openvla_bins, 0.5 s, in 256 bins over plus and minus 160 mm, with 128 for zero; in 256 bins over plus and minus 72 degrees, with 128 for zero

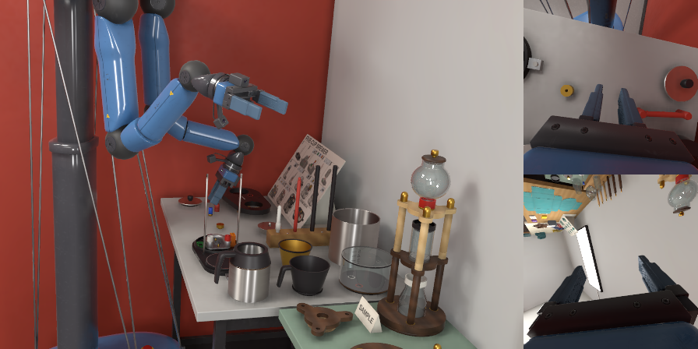R 16 -145 1360, 79 40 -47, 57 -19 80, 94. L -173 89 2202, -49 87 12, -27 -28 92, 30. Base. Camera 781, 7 -96 -28

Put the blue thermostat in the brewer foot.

128 128 128 128 128 128 255 119 126 152 126 126 133 80 128 128 128
